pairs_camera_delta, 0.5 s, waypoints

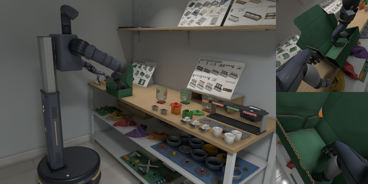R -174 14 2066, -2 96 27, 48 -23 85, 72, tips 14 3 124, 20 89 126, 4 91 125, -12 92 122, -28 94 108. L -350 -100 2162, 26 95 19, -96 27 -2, 65, tips 15 -8 124, 21 -87 126, 4 -87 125, -12 -87 122, -27 -88 109. Base. Camera 1354, 2 -96 -26

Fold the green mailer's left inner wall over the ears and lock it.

R: position x=+0 y=+17 z=+0 rotation rx=-0.7 ry=+0.3 rz=+0.4 grip=+1 thumb thumb_x=+1 thumb_y=+0 thumb_z=+0 index index_x=+0 index_y=+2 index_z=+0 middle middle_x=-1 middle_y=-1 middle_z=+0 ring ring_x=+0 ring_y=+0 ring_z=+0 little little_x=+0 little_y=+0 little_z=+0 | L: position x=+12 y=-13 z=+9 rotation rx=+3.7 ry=+15.4 rz=+12.4 grip=-1 thumb thumb_x=-1 thumb_y=+0 thumb_z=+0 index index_x=+0 index_y=+0 index_z=-1 middle middle_x=+0 middle_y=+1 middle_z=+0 ring ring_x=+0 ring_y=+0 ring_z=+0 little little_x=+0 little_y=-1 little_z=-1 | base forward=+0 left=+0 turn_left=+0.0
